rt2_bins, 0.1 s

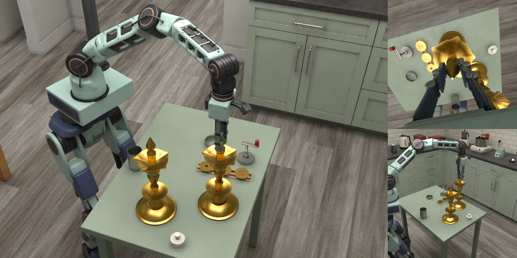R 650 50 1112, 0 0 -100, 38 -93 0, 29. Base. Camera 1345 -840 2132, -51 56 -65, 74 67 -1

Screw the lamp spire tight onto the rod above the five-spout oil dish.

0 128 128 128 128 127 84 255 128 128 128
